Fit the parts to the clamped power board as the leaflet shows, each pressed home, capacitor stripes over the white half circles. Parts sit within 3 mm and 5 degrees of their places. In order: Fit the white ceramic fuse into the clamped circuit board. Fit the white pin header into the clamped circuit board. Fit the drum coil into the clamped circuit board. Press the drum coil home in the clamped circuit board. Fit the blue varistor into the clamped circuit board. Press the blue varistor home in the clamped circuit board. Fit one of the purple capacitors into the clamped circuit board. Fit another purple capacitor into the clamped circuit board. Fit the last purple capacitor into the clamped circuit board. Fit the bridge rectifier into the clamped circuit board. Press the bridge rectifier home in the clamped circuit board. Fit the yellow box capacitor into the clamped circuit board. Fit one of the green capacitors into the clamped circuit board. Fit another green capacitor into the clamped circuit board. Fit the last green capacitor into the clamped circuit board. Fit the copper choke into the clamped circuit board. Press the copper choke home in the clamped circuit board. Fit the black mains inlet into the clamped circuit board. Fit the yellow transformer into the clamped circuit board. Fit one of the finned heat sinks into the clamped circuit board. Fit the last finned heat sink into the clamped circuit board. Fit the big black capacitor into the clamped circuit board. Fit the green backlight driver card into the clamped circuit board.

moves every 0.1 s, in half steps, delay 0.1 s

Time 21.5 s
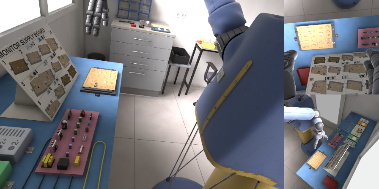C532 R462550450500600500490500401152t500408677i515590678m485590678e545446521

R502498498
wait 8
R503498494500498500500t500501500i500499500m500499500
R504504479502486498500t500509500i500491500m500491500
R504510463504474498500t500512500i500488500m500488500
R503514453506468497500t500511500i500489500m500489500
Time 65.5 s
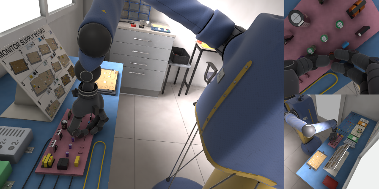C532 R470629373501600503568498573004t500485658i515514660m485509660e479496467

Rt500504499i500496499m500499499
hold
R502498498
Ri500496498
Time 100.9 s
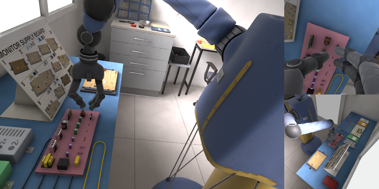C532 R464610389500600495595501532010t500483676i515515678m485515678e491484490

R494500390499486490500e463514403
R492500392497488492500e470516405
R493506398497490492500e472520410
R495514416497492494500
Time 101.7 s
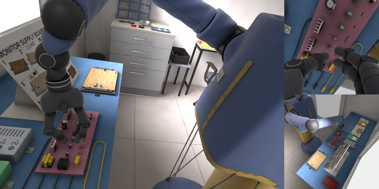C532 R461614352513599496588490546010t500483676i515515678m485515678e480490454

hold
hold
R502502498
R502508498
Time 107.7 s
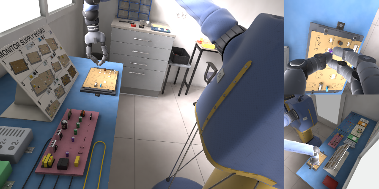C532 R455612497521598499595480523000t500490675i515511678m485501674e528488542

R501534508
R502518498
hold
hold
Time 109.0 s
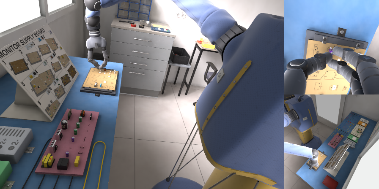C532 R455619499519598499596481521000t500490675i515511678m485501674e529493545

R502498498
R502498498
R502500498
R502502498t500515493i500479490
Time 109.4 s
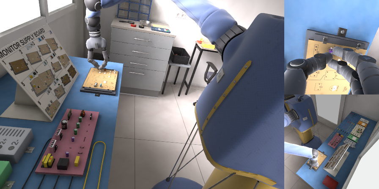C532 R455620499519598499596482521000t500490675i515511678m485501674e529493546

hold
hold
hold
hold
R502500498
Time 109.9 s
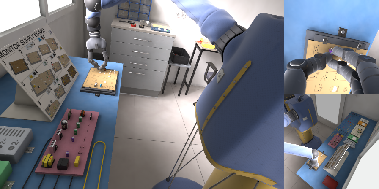C532 R455620499519598499596482521000t500490675i515511678m485501674e529493546

R502504498
R502506498e489502493
R502508498
R502512498
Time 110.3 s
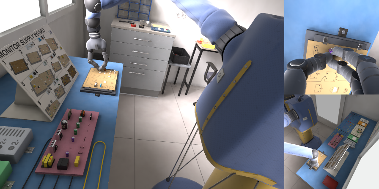C532 R455621499519598499596482521000t500490675i515511678m485501674e529493545

R502514500
R502512500500500498500
hold
R504504500t500517491i500483493
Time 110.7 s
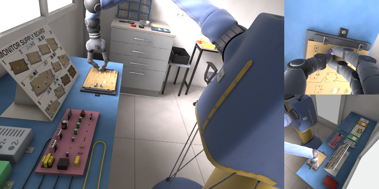C532 R455622499519598499596482521000t500491675i515512677m485501675e528493545

R504498500
R504494500
R504492498
R504492498
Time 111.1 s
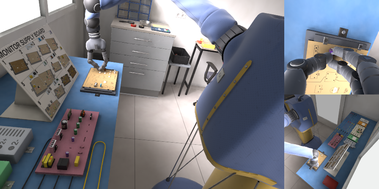C532 R455621499519598499596481521000t500491675i515512678m485501675e528493545

hold
hold
Rt500509496i500491496m500496498
R506494499t500501500i500499500m500499500
Rt500499500i500502500m500502500
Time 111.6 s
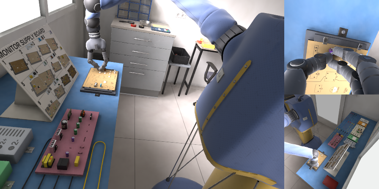C532 R455621499519598499596481521000t500491675i515512678m485501675e528493545

R506490499t500501499i500501500m500501500
R506474495500498500500t500500499i500502500m500502500
R503456488500494500500t500500499i500503500m500503500
R503450455500486502500i500502500m500506501
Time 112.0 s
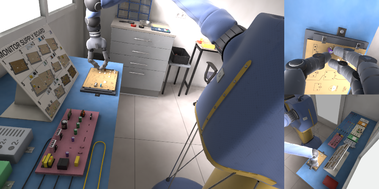C532 R456619499519598499596482522000t500488676i515513678m485503675e530492546

R504456421498478502500t500497501m500508502e478470466
R503472399498472502500t500497501m500508503
R504486391498468500500t500497501m500507502
R506494391496464500500
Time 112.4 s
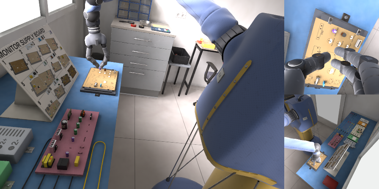C532 R456611485517598501592483536004t500486676i515515678m485510676e526485539

R505496395496464502500m500503501e458486450
R507496399496464502500e460486450
R505496399494464503500e460488450
R506498403494464503500t500499500
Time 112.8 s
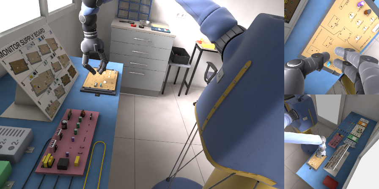C532 R457610462516599504579485559008t500485676i515515678m485514678e517482528

R504498407494464503500
R504498411496464502500
R504496409496464502500e466490445
R506496411496464502500e468490445
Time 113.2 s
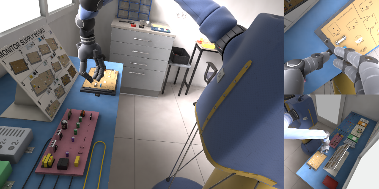C532 R458610442513599505560488579009t500484676i515515678m485515678e508479516

R506496411494462503500e470492445
R507498413494462503500
R505498415496464502500
R505498413496464502500
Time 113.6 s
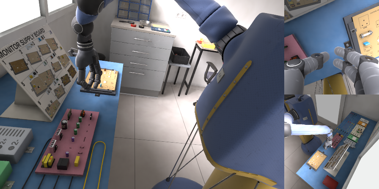C532 R459610424510599506536491593009t500484676i515515678m485515678e502476502

R504498411496464502500
R504498411494464503500e477494438
R506496409494464505500
R506496411496464504500
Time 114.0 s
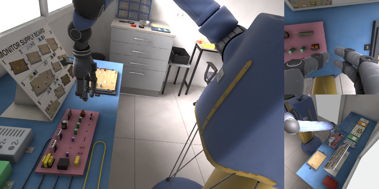C532 R459610405507600506509494599009t500484676i515515678m485515678e496474488

R506498409496464502500
R506498403496464502500
R505498401496464502500e482496426
R505498397494464503500e485496421
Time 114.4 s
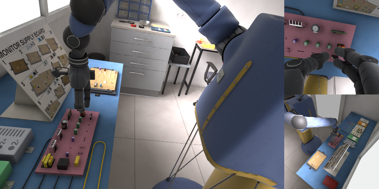C532 R460610385503600505482496598009t500484676i515515678m485515678e491473472

R505496395494464503500
R507500395496466502500
R507504399496470504500
R506510411496474502500
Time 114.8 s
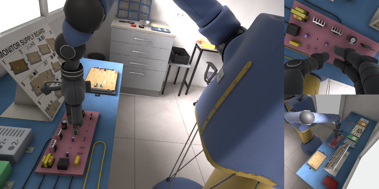C532 R461610363501600503457498590009t500484676i515515678m485515678e488472453

R504516427496480502500
R503524451498486502500
R501526474498492502500
R503516490498496500500
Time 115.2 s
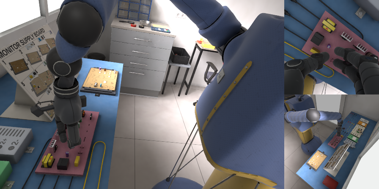C532 R462614347499600501443498582009t500484676i515515678m485515678e486475440

hold
hold
hold
hold
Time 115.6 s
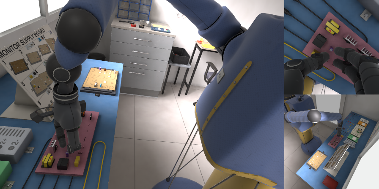C532 R462616346499600500442499581009t500484676i515515678m485515678e485477439

R502504498
R502510498500500502500
R502514498
R502516498
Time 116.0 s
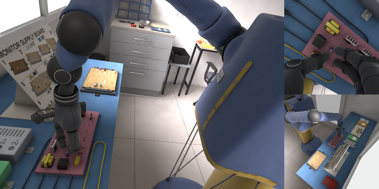C532 R462618346498600500442499581009t500484676i515515678m485515678e485477439

R502518500
R502518500
R502514498
R502508498
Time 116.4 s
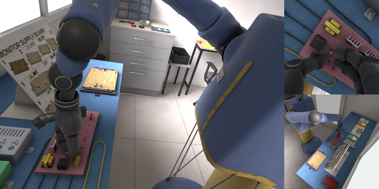C532 R462622346498600500442499581009t500484676i515515678m485515678e484480438

R502504498
hold
hold
Rt500503500i500496500m500496500
Rt500504500i500495500m500495500
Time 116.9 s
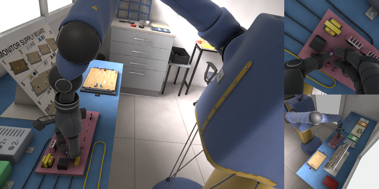C532 R462623346498600500442499581009t500484676i515515678m485515678e483481438

Ri500495500m500495500
Rt500501501i500498500m500495500
Rt500503498i500496498m500497498
Rt500511495i500490496m500492496
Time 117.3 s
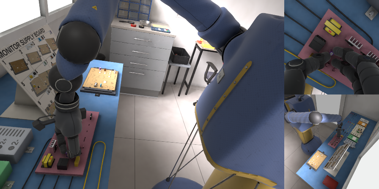C532 R462623346498600500442499581002t500486677i515512679m485510678e483481438

Rt500519491i500485493m500488494
Rt500519491i500484493m500488495
Ri500482492m500491496
Ri500481492
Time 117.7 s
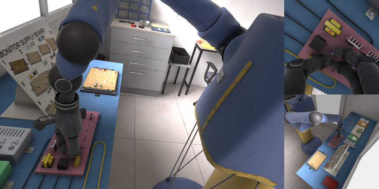C532 R462623346498600500442499581000t500490675i515512678m485502675e483481438

R502496500
R502494500
R502492500
R502486498
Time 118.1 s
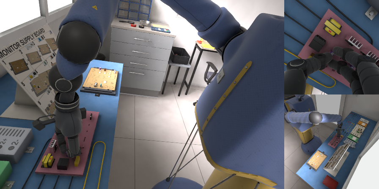C532 R462623346498600500442499581000t500490675i515512678m485501674e483481438

R502482498e506488497
R502478498
R504478498
R502484500
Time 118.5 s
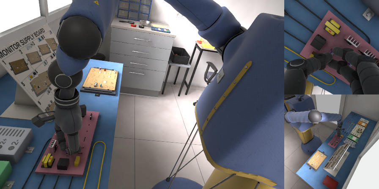C532 R462619346498600500442499581000t500490675i515512678m485501674e485478438

hold
hold
Rt500516492i500480491
R502494498
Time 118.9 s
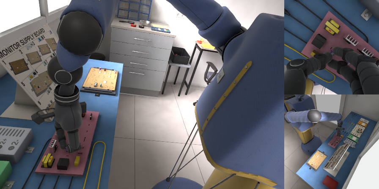C532 R462618346498600500442499581000t500490675i515512678m485501674e485477438

R502476500
R503458510500502500500
R506454540
R506462574502502502500
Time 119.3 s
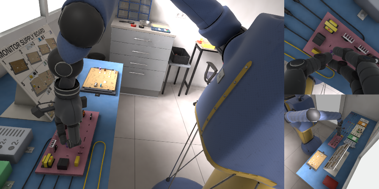C532 R462612348498600500442499582000t500490675i515512678m485501674e487474440

R507476598502504502500
R509488604e520484590
R509496606502504500500e520488590
R509496606502504502500e522490588
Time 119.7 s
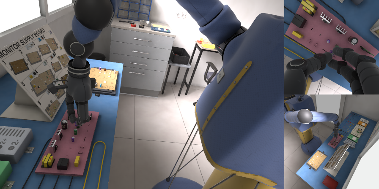C532 R464608369497600501444498583000t500490675i515512678m485501674e491469458

R509498606502506502500e526492588
R510498608504506502500
R509498606504504502500
R509496606504504502500
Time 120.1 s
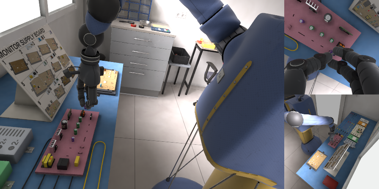C532 R465608393495600502447496585000t500490675i515512678m485501674e497466478

R509498606502506504500
R509498606502506504500e541500586
R509498606504506502500e545498580
R509496606504506502500e547502579
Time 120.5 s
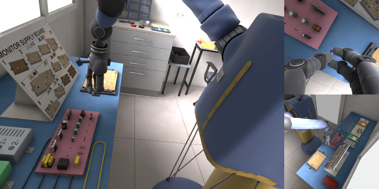C532 R467608416493600503451494587000t500490675i515512678m485501674e506466498

R511498605504504502500e549506583
R510498608504506504500e553508583
R510498608504506504500e557512580
R509498606502506502500t500515493i500479490e559514578
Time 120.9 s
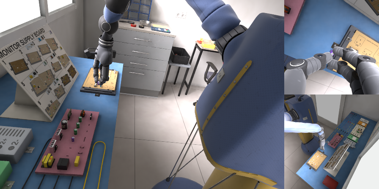C532 R468608440491599505455491589000t500490675i515512678m485501674e517467516

R507496606502506502500e563514578
R509496606504504504500
R509498606504504504500
R509498606504504502500e568524569
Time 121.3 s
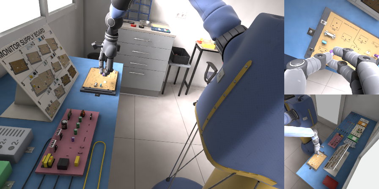C532 R470608463489599507458490590000t500490675i515511678m485501674e531469533

R509498606504504502500e567524563
R509498606504506502500e569528563
R509504600
R510510593502504502500e560566570
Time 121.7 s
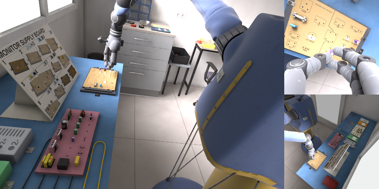C532 R471608487489599508461488591000t500490675i515511678m485501674e547475548

R508522576e544594572
R506536556504502502500e525600560
R503540530e506582538
R501534506e496552521
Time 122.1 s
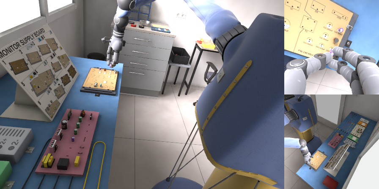C532 R473615502488599509463487592000t500490675i515511678m485501674e557492562

R502518496e495524509
Re500508504
hold
hold
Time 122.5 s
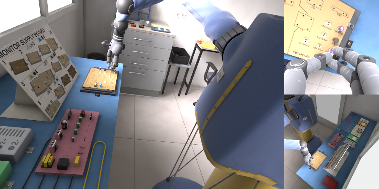C532 R473619502488599510463486592000t500490675i515511678m485501674e556498564

hold
hold
hold
R500496496
hold
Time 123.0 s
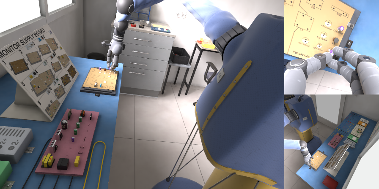C532 R473619502488599510463486592000t500490675i515511678m485501674e556498564

hold
hold
R502500498500502500500
R502502498498504498500
R502502498
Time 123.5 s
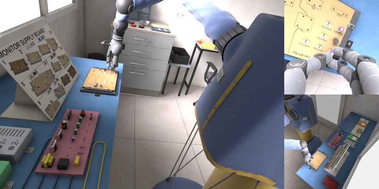C532 R472619502488599510463486592000t500490675i515511678m485501674e556498563

R502502500
R502502500
R502502498i500478489
R502502498
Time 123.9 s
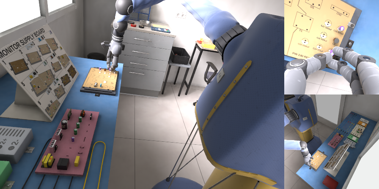C532 R472620502489599509464488593000t500490675i515511678m485501674e556499564

hold
R502500498
hold
hold
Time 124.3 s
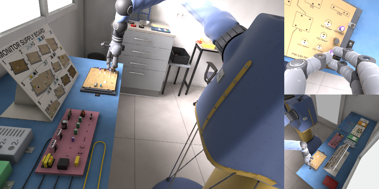C532 R472621502489599509464488593000t500490675i515511678m485501674e555499564

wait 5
R502500500
R502502500500498498500
R502506498
R502508498
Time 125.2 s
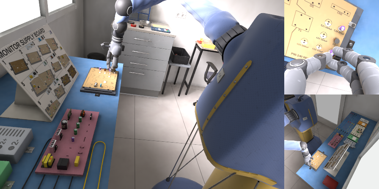C532 R472621502490599509464488592000t500490675i515511678m485501674e555499564

R502512498
R504514498
R504514498t500517492i500482493m500493497
hold
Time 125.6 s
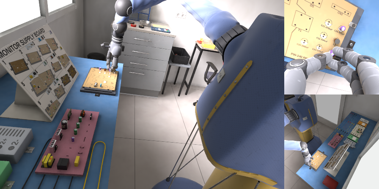C532 R472622502489599509464488592000t500490675i515511678m485501674e555500564

R502506498
R502500500
R502496500
R504494498
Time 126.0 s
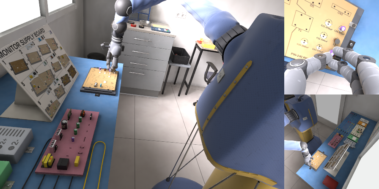C532 R472621502490599508463488592000t500490675i515511678m485501674e555500564

R504494498
R502494498
hold
Rt500518491
Rt500514493i500486494m500494497
R502496500t500505498i500495498m500498499
Rt500499500i500501500m500501500
Rt500498500i500502500m500502500
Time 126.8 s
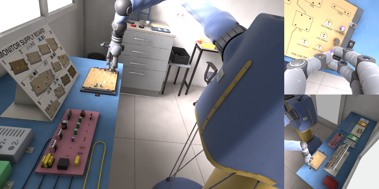C532 R472621502490599509463488592000t500490675i515512679m485501674e555499564

R500492500502502500500t500500499i500500499m500501500
R500474498500504500500t500500499i500501500m500501500e504488498
R499456488500510500500t500498499i500503500m500503500
R498448460500522500500m500505500
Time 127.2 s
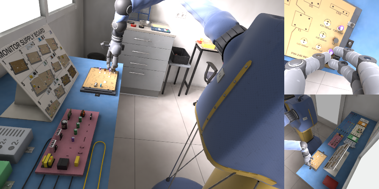C532 R472619503490599509465488593000t500487676i515513679m485503675e555498563

R494454430498534500500t500497501m500508502
R490466407498544500500i500500499m500508502e437464453
R489480397498550500500m500507503e423464440
R488488391496554500500t500499501e419472436
